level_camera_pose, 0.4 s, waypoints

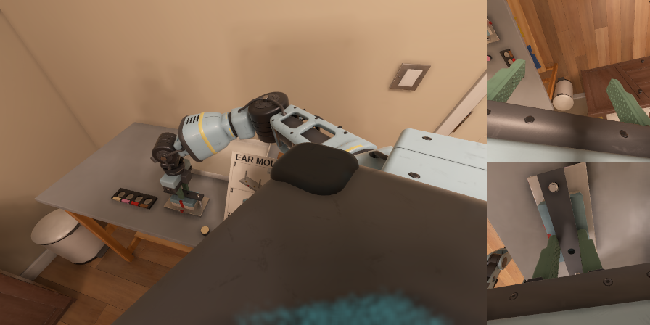R -222 550 417, 0 100 0, 26 0 96, 25. L -430 150 76, 0 100 0, -68 0 -74, 110. Base. Head -47 44. Camera 1430, 0 69 72, 100 0 0
R445638354500600500526500596025 L392537269500600500432500426110 B500500500 E500500

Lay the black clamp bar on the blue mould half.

R445640354500600500526500597000 E501500
